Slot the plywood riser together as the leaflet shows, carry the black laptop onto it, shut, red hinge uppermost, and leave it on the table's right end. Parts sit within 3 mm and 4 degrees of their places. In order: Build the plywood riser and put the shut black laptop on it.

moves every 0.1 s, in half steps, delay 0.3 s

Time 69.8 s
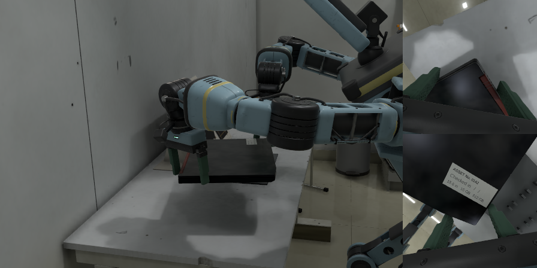C517 R546618611492599490437503577062e577556689 L489613536509600503435504576101e544566487

B498467495
B498467495
L518486529 B498466495
B498465495
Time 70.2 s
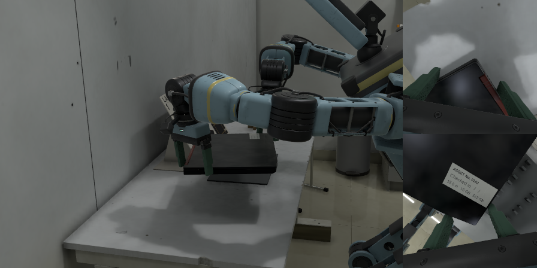C517 R550618626492599490438503578062e582556703 L492613552509600503437504577101e546566501

B498463494
B498462494
B498462494
B498462494
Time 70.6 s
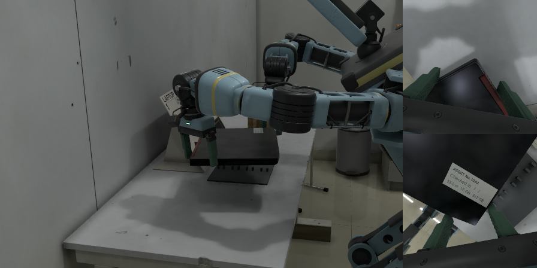C517 R555618642492599491439503579062e589556719 L496613569509600503438504578101e549566517

B498461494
B498460494
B498459494
B498459494
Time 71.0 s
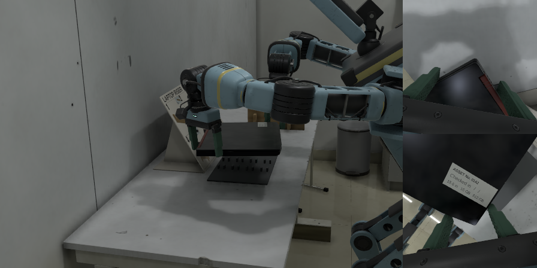C517 R561618660492599491441503580062e596556736 L500613588510600502439504579101e552566535

B498459493
B498459493
B498459494
B498459494
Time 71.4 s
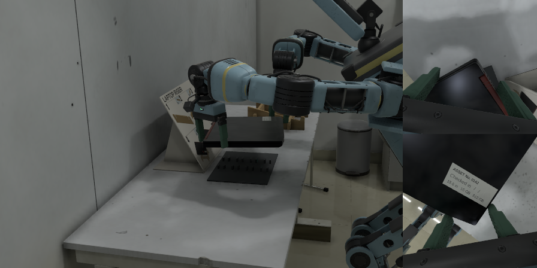C517 R567618679492599491442503581062e604556754 L505613608510600502441504580101e556566554

B498459494
B498459493
B498459493
B498459494
